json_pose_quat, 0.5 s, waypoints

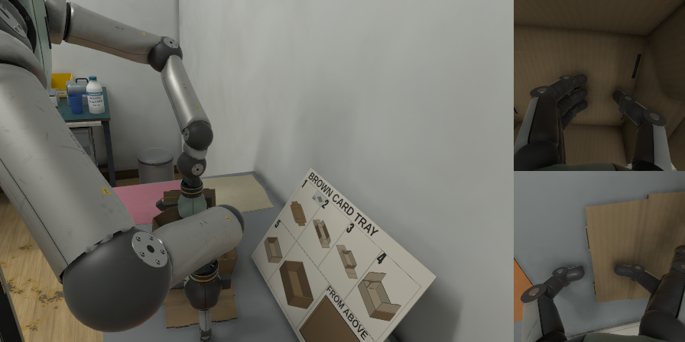R 365 -249 3, 2 9 -100, 18 98 10, 40, tips 0 -30 129, 23 103 129, 0 28 130, -23 100 131. L 417 29 20, 0 0 -100, 19 98 0, 37, tips 0 29 144, 23 -26 146, 0 -26 146, -23 -25 146. Base. Camera 202 -793 670, 39 80 -45, 91 -41 8
{"right": {"position": [0.365, -0.249, 0.003], "rotation": [0.007, 0.090, 0.995, 0.048], "gripper": 0.040, "thumb": [0.000, -0.030, 0.129], "index": [0.023, 0.103, 0.129], "middle": [0.000, 0.028, 0.130], "ring": [-0.023, 0.100, 0.131]}, "left": {"position": [0.417, 0.029, 0.020], "rotation": [0.002, 0.097, 0.995, -0.002], "gripper": 0.037, "thumb": [0.000, 0.029, 0.144], "index": [0.023, -0.026, 0.146], "middle": [0.000, -0.026, 0.146], "ring": [-0.023, -0.025, 0.146]}, "base": [0.000, 0.000, 0.000]}

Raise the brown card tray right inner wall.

{"right": {"position": [0.367, -0.243, 0.002], "rotation": [0.007, 0.094, 0.994, 0.048], "index": [0.023, 0.102, 0.130], "middle": [0.000, 0.027, 0.130], "ring": [-0.023, 0.103, 0.129]}, "left": {"position": [0.416, 0.031, 0.008], "rotation": [0.003, 0.095, 0.995, -0.004], "gripper": 0.039, "thumb": [0.000, 0.030, 0.145], "index": [0.023, -0.026, 0.147], "middle": [0.000, -0.027, 0.146], "ring": [-0.023, -0.028, 0.147]}}
